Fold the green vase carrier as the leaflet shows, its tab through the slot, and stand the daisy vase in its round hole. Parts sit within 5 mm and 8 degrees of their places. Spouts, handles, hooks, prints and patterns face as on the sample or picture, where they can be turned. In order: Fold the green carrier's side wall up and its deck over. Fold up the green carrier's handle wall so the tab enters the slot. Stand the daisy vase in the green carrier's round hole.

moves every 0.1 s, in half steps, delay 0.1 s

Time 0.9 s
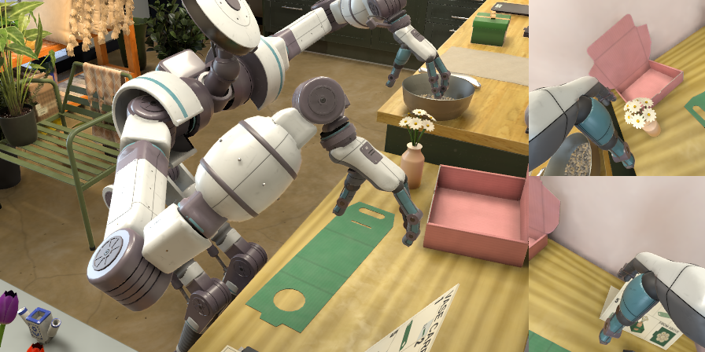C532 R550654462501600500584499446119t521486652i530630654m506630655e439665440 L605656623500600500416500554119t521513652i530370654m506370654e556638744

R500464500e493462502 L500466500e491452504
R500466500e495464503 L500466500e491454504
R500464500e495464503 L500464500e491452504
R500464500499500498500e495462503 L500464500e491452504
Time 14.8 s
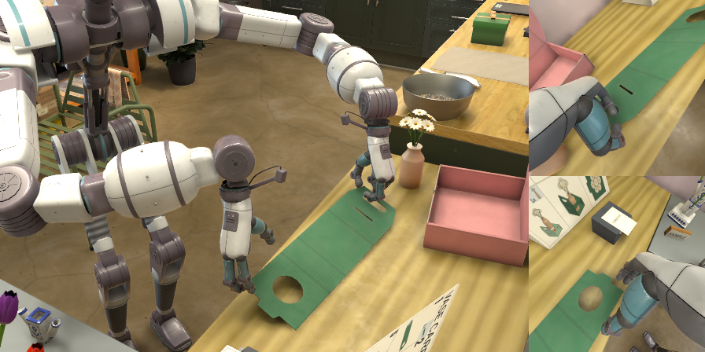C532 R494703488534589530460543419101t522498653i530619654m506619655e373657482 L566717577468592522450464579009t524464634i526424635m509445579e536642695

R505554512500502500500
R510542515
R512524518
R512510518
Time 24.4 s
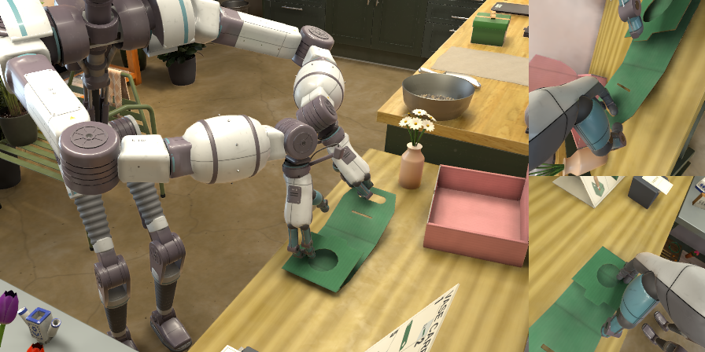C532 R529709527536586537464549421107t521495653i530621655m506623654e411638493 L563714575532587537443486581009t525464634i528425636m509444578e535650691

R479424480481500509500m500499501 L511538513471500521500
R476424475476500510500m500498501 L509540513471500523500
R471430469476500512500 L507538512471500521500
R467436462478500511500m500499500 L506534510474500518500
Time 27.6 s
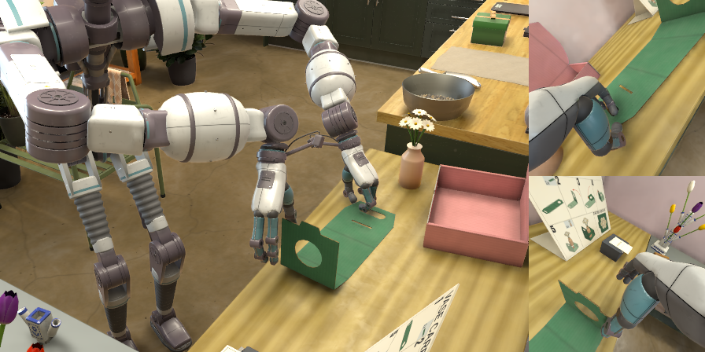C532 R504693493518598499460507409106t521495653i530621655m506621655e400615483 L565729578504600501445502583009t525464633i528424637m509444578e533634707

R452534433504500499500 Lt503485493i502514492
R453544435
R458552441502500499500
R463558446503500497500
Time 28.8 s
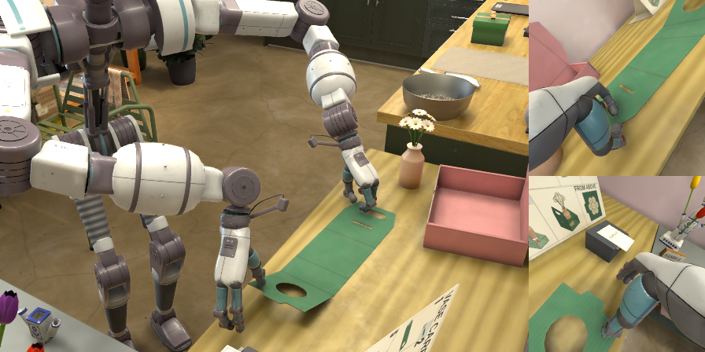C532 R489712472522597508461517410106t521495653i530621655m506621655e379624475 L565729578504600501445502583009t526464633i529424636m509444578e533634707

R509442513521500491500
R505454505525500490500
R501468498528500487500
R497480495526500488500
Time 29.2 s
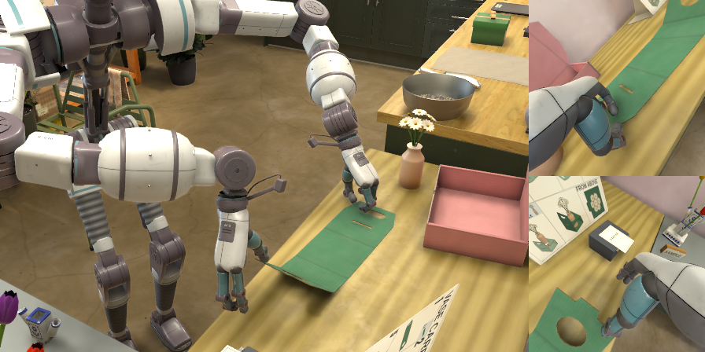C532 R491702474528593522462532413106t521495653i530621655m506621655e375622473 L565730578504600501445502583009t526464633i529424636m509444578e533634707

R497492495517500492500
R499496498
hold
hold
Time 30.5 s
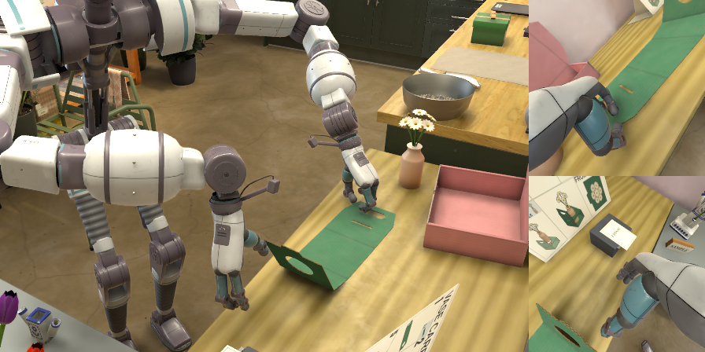C532 R491700474533589531464543417106t521495653i530621655m506621655e369624472 L565729578504600501445502583009t526464633i529424636m509444578e533634707

R513548528514502495500
R513544526512502495500
R510538524510500494500
R511526522509500496500
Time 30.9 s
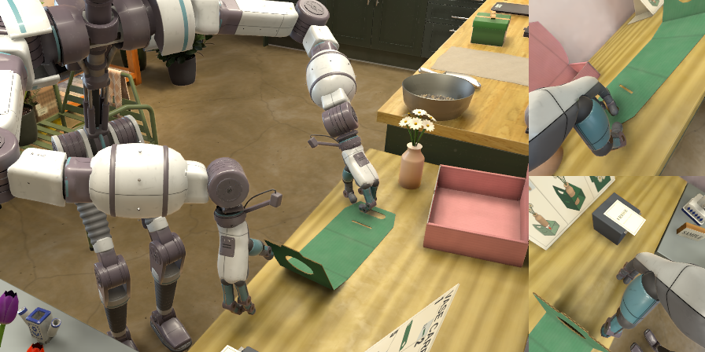C532 R494710481536584540465552422106t521495653i530621655m506621655e371632474 L565730578504600501445502583009t526464633i529424636m509444578e533634707

R514506525512500495500
R524490534514500494500
R535482547522500489500
R542482557526500487500
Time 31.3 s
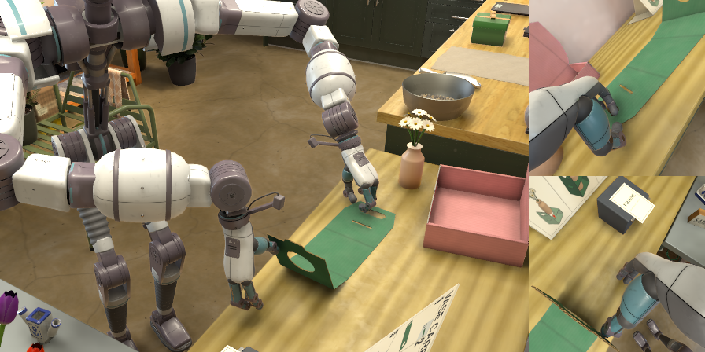C532 R498710487539579547467560427106t521495653i530621655m506621655e371634474 L565729578504600501445502583009t526464633i529424636m509444578e533634707

R545490562528500487500
R549494565528500487500
R550500568526500488500
R551504570521500491500 Lt503486494i501515491
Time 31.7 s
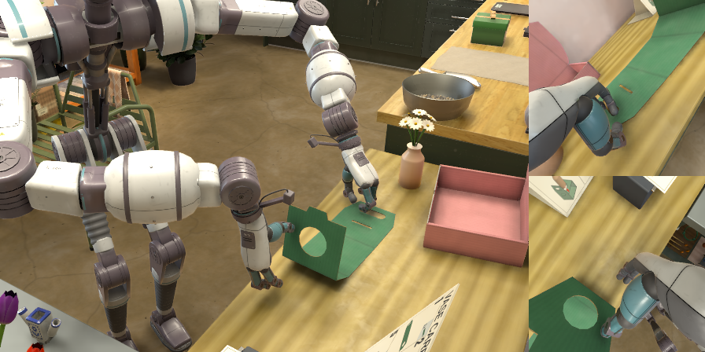C532 R510707503547562563474578443106t521495653i530621655m506621655e377642478 L565729578504600501445502583009t526464633i529424636m509444578e533634707

R553510572507500496500
R555512571496500501500
R551512564484500506500
R545512554474500512500
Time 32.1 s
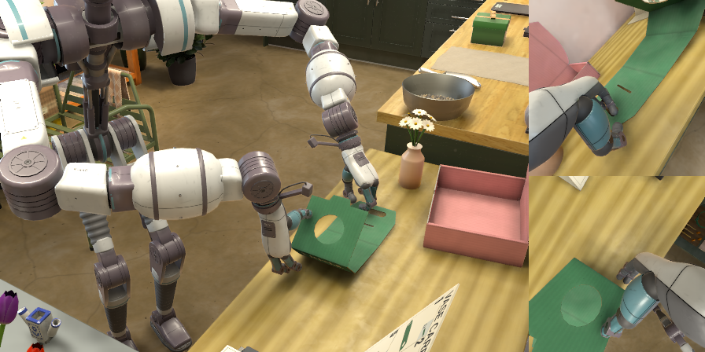C532 R521709518546563563474577442106t521495653i530621655m506621655e390644483 L565729578504600501445502583009t526464634i527424636m509444578e533634707

R535512545469500514500
R528514535467502514500
R522510525470502512500
R516508519474500512500
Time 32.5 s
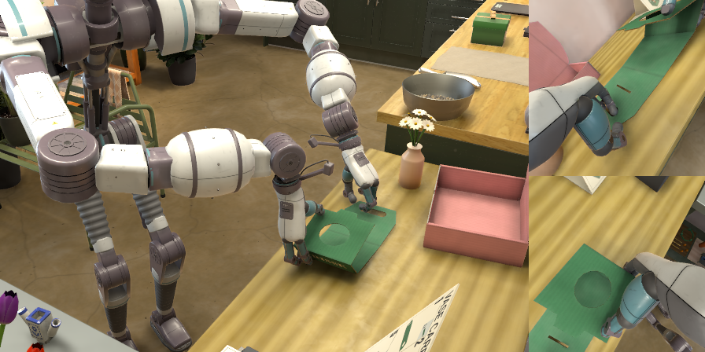C532 R527713525540577549468562429106t521495653i530621655m506621655e402639488 L565730578504600501445502583009t526464634i527424636m509444578e533634707

R511506513479500509500
R508506510486500506500
R505502505493500504500
hold
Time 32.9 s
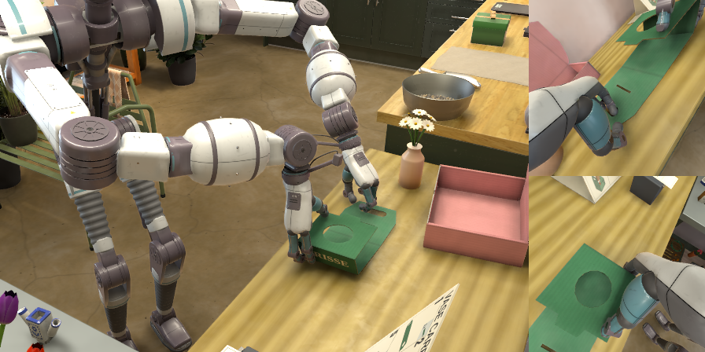C532 R529714527536585538464550421106t521495653i530622655m506621655e412635493 L565730578504600501445502583009t526464634i527424636m509444578e533634707

Ri500499500
hold
L498498499501500498500
L499488498508500494500
L497476495515500490500
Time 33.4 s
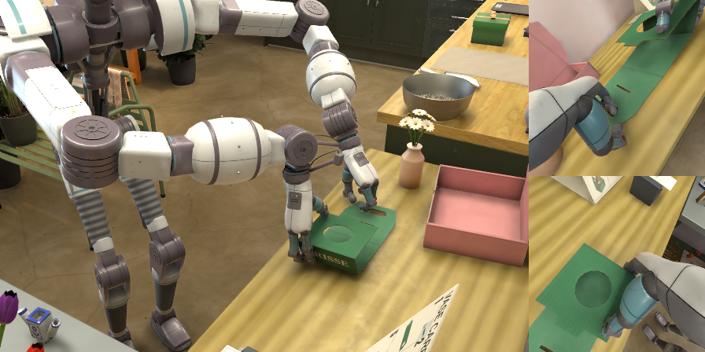C532 R529714527535586538464549421106t521495653i530621655m506621655e412635493 L565729578505600502445501583009t527464634i527424636m509444578e533635706

Ri501499500 L494468490522500487500
L491466487525500484500
L490464483528500483500t501485493i502514492
L488462482529500483500
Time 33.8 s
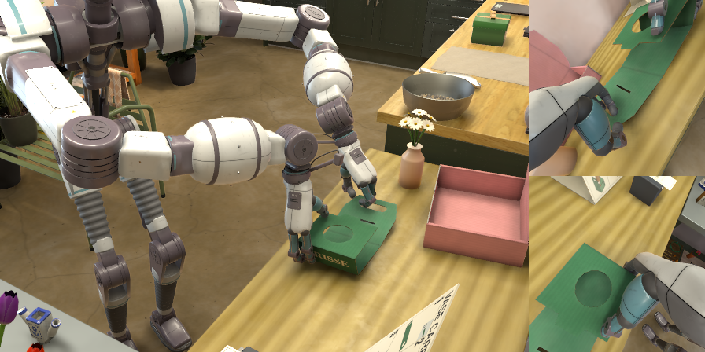C532 R529714527535586538464549421106t521495653i530622654m506621655e412635493 L564722577515597518444494583009t527464634i527425636m509444578e534642701

L487462480529500483500
L485464477530500481500e512548435
Ri499497501 L484464475530500481500e511548428
Ri499496501m500499500 L484466475529500483500
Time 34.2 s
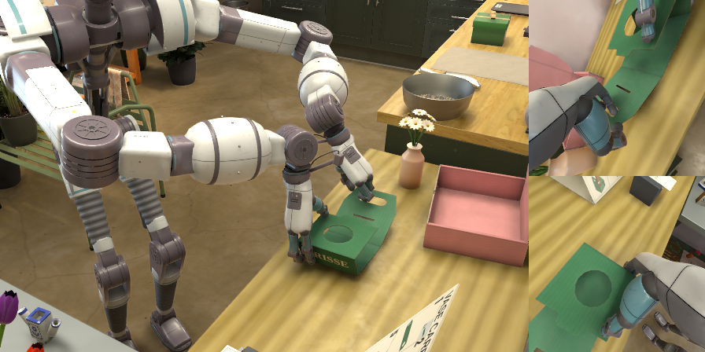C532 R529714527535586537464549421107t521495653i530623654m506622655e413635493 L563715574526590535443485581009t526464634i527424636m509444578e535649692

L484472475527500485500
Ri500495501m500498500 L487476478523500485500
L492486485515500492500
Ri500495501
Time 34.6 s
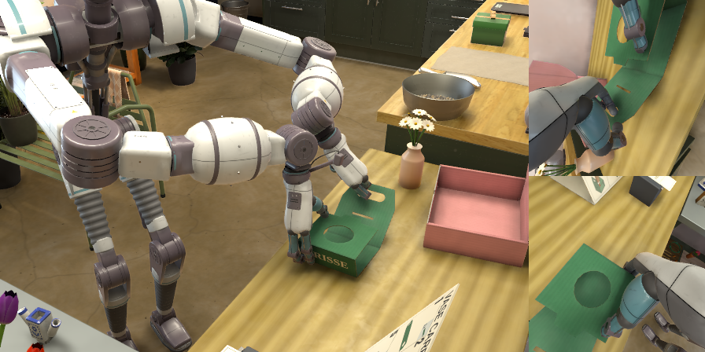C532 R529714526535586537464549421107t521495653i530623654m506622654e413635493 L560708570536578552441476577009t526464634i527424636m509444578e537658676

Ri500495501
hold
R500500500502500499500i500494501
R492500485508500494500 L498504499498500501500
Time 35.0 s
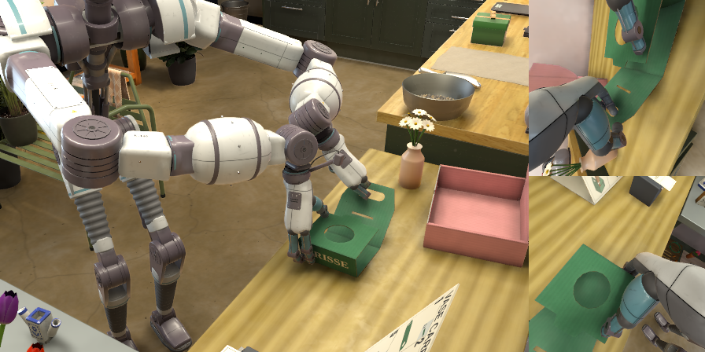C532 R529714527535586537464549421106t521495653i530622654m506621654e413635493 L560707570536577553440476576009t526464634i527424636m509444578e537658676

R481500470513500491500 L499506502495500503500
R478496461515500490500 L503508505491502504500
R481488462512500493500m500501500 L506510508488502507500
R490482476502498499500i501500500e483484487 L506514510488500507500
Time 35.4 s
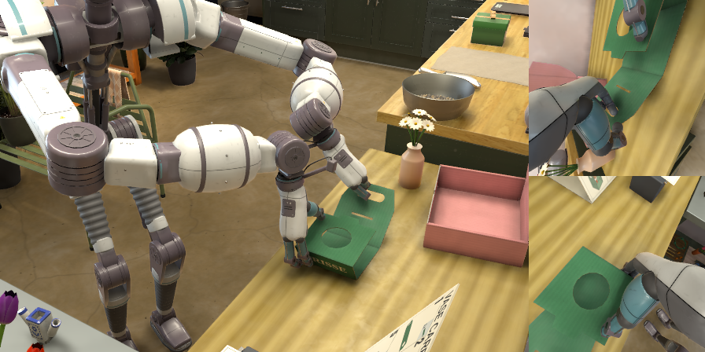C532 R526714522539581543466557425104t521495653i530617655m506620655e405637489 L560709570535579550441477578009t526464634i527424636m509444578e537657678

R500480494492500506500i500501500 L507514512490500508500t500485494
R509482511485500508500i500502500 L508514510490500508500
R515490523483500510500i500502500 L506514510490500508500
R517496528482500512500i500502500 L503510505490500506500
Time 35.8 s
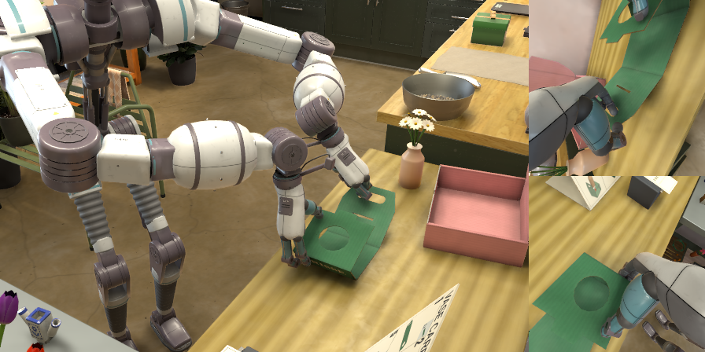C532 R525710519538583541466554423105t521495653i530618655m506621655e405633488 L561712572530585543442480579009t526464634i527424636m509444578e536654685

R519498530482500512500 L501506502493500504500
R521502531482500512500i500501500
R521506531482500512500
R517506528485500508500i500499500e546504537 L500500500
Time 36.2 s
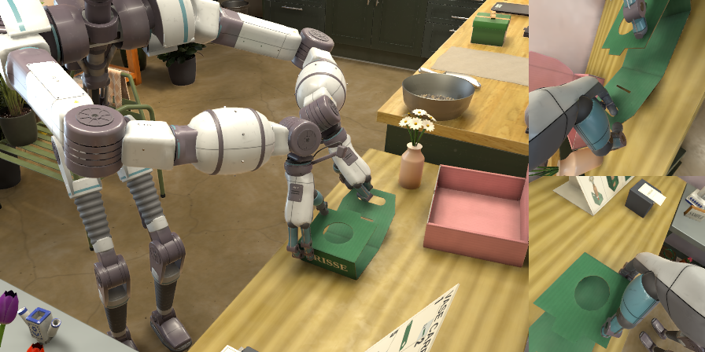C532 R529710525529591528461539416107t521495653i530622655m506621654e419628497 L562714573527588539442482580009t526464634i527424636m509444578e536652688

R513506522490500506500e530514527
R508508515495500505500i500498500e518520519
R506504508m500499500e507520512
Ri500498500
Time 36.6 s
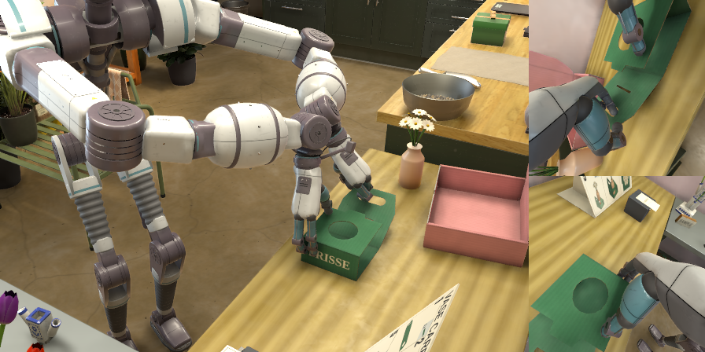C532 R531711529526594522460531414107t521495653i530622654m506622654e423631501 L562714573527588539442482580009t526464634i527424636m509444578e536652688

Ri500497500
hold
hold
hold
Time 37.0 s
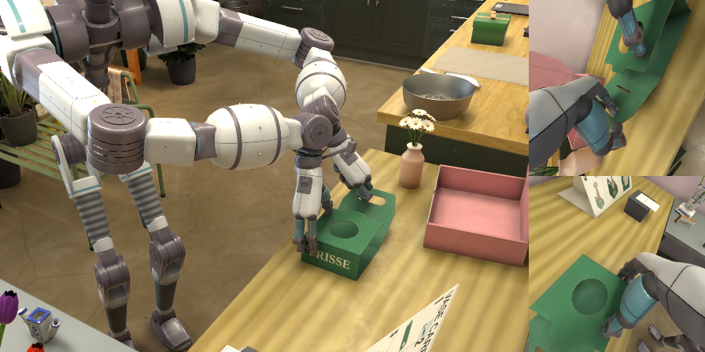C532 R532711529525594522460531414106t521495653i530621654m506621654e424632502 L562714573527588539442483580009t526464634i527424636m509444578e536652688

Ri500498501 L498506506489500503500t500490496i502510495
L497512512479498507500t500498499i500502499
L498514516479496509500t500501500i500499500
L499516512481492507500
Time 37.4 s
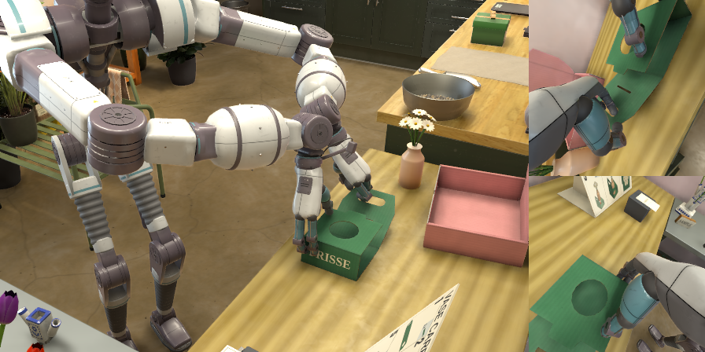C532 R532711529525594522460531414106t521495653i530621655m506621654e424632502 L561715574525591533442487580009t526464633i527424637m509444578e535649692

L500518508484490506500t500502500
Ri500499500 L501516504486488505500t500502500i500498500
L504508499489488501500t500505500i499495500
L508500494494486498500t500507501i499489499m500501505
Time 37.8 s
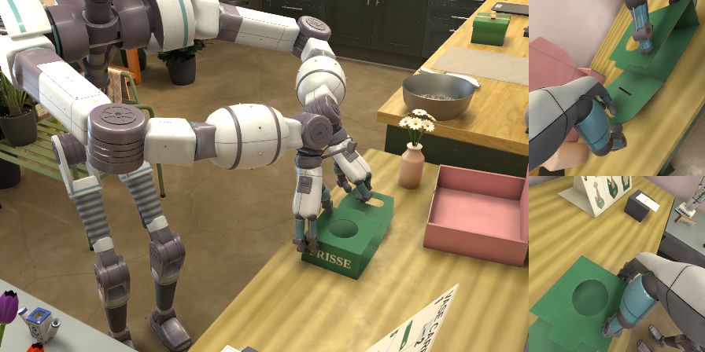C532 R532711529526594522460531414105t521495653i530620655m506621654e424632502 L561719575519595523437494577012t525466633i527423636m509444578e534646698

L505480489497486497500t499509501i498485498m500502509
Ri501500500 L501462490496488499500t499509503i498483498m500502509
L494454500491492504500t497509508i496484503m500500509
L489456516485494508500t495509513i495483510
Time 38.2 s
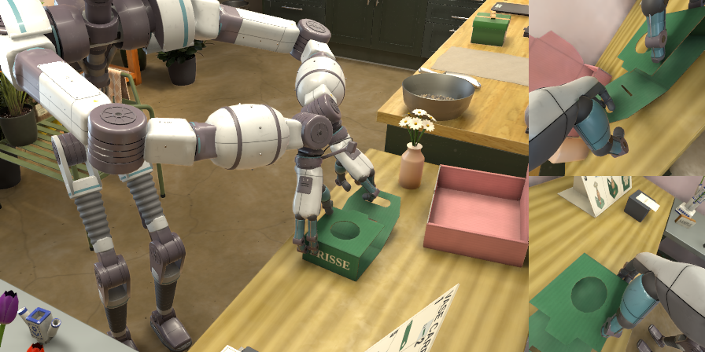C532 R532711529525594522460531414105t521495653i530620655m506621654e424632502 L562715574518596521430497571028t525475635i525408635m509446586e534647697

R499500502 L488452530479494515500t497508514i495484515m500499504
Ri499500500 L491452539476496520500t502507511i498494514m500500502
L509470552475498522500t502503506i501508509
L527494559478498521500t502501502i501508504
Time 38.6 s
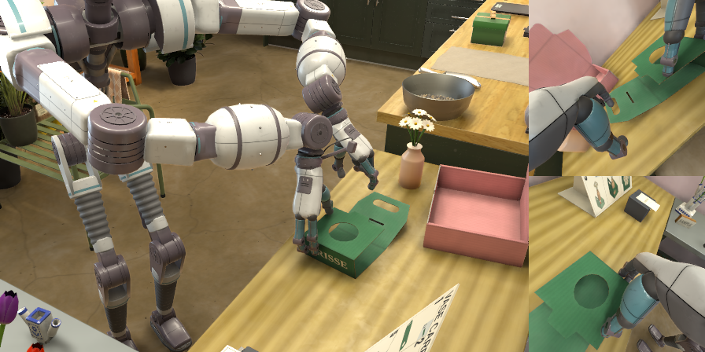C532 R532711530526594522460531414105t521495653i530620655m506621654e424632502 L560704580506600506427500568050t523487652i520388652m509446592e533619710

L527504545486500515500t500500501i501505502
L516502519
L505502504499500502500t498501500
Li500501500
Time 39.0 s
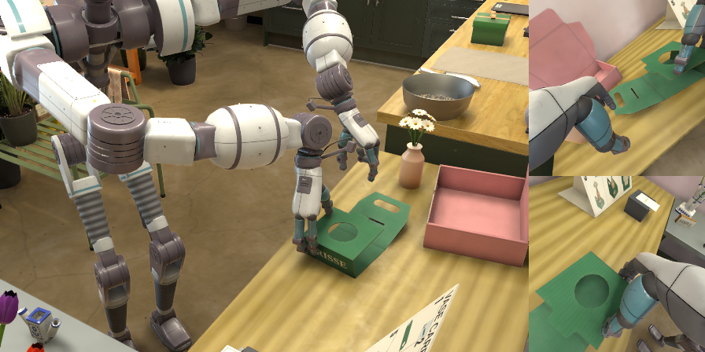C532 R532711529526594522460531414106t521495653i530620655m506621654e424632502 L563704587498600497426500568047t523488653i521395655m509446592e532603712

hold
L501500502
L520504501500504500500
L545512502500512500500
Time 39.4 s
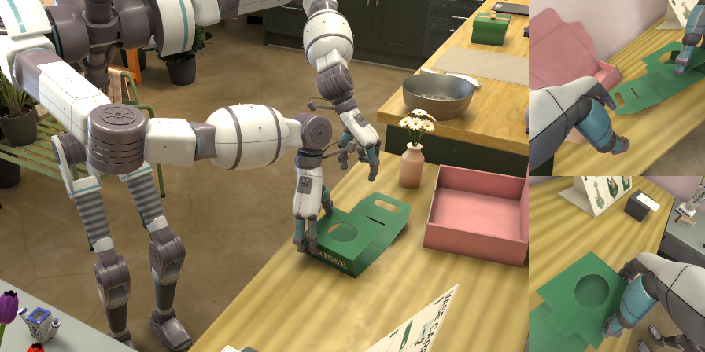C532 R532711529526594522460531414106t521495653i530620655m506621654e424632502 L564705587498600497427500568047t522488653i521396655m509446592e532604712

L559516504500516500500
L563518505500516500500
L549528503500512500500
L531540500498508501500
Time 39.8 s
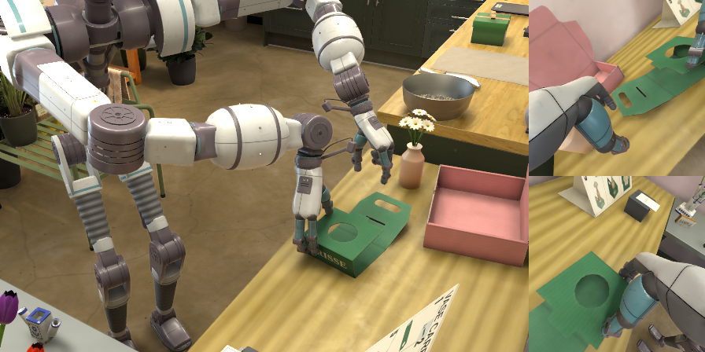C532 R532711529526594522460531414106t521495653i530620655m506621654e424632502 L576708588497600498434500575047t521488653i521396655m509446592e533609711

L513544497
L499538496498500501500
L490522491
L484504489500498500500
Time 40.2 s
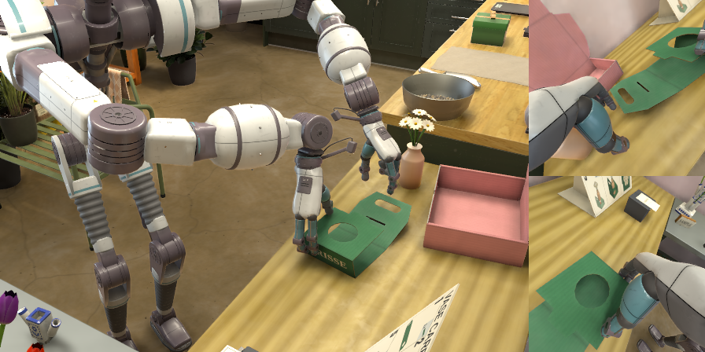C532 R532711529526594522460531414106t521495653i530620655m506621654e424632502 L578716587496600497436500577047t521488653i521396655m509446592e533616711

L477488492500496500500
L471478494500494500500
L461464489500492500500
L455448482500492500500
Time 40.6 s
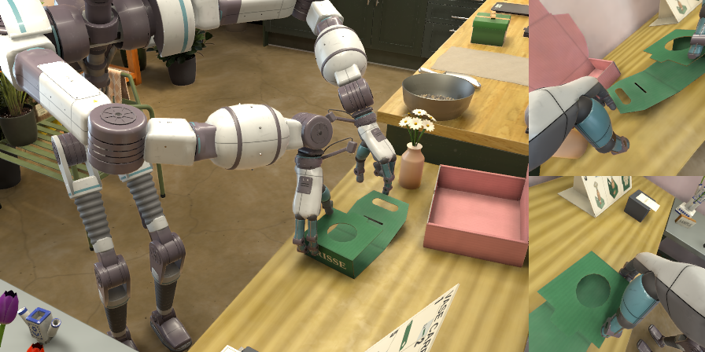C532 R532711529525594522460531414106t521495653i530621654m506621654e424632502 L574715586496600496434500575047t521488653i521396655m509446592e533615711

L452440470500492500500
L452438464499494502500i501500500
L455444461494496509500
L461454460488498515500
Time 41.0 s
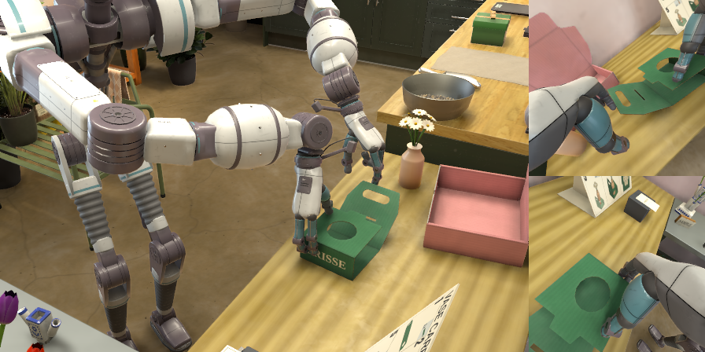C532 R532711529525594522460531414106t521495653i530622654m506621654e424632502 L563701579495600495429500571047t521488653i521396655m509446592e533613710

L472470467480498521500
Ri501499501 L484484477474500526500
L492494485474502528500
L496502491474502528500
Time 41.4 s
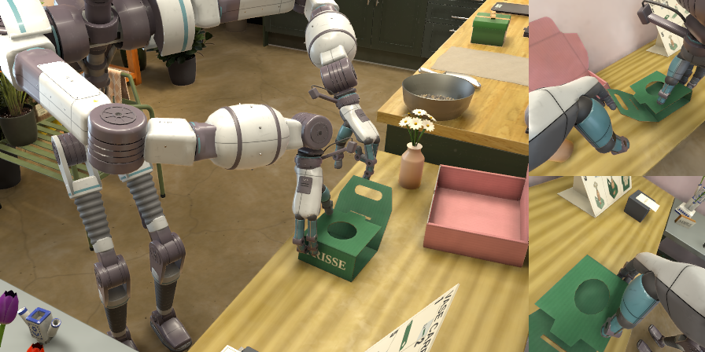C532 R532711529525594522460531414106t521495653i530622655m506621654e424632502 L557695572480596480429500570047t521488653i521396654m509446592e533608711

Ri500498500 L498506493472500528500
L500510494472498528500
Ri500498500 L495530488478500521500
L491552481486500513500i500499500
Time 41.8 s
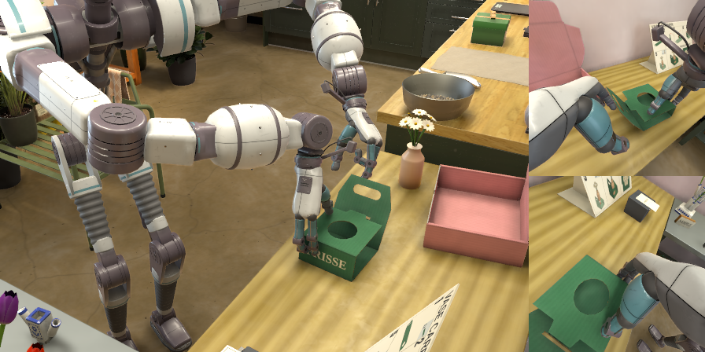C532 R532711529525594522460531414106t521495653i530621655m506621654e424632502 L555695570464586464429500570047t521488653i522396655m509446592e533605711

L490546483492500506500
L494520492497500503500
L498502499
hold
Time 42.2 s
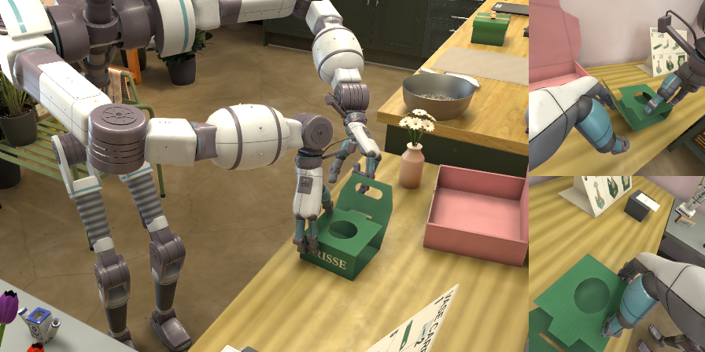C532 R532711529525594522460531414106t521495653i530621655m506621654e424632502 L554703566458581458429500570047t521488653i522395654m509446593e533615711

Ri499499500
Li500501500
hold
Ri500499500 L502502501
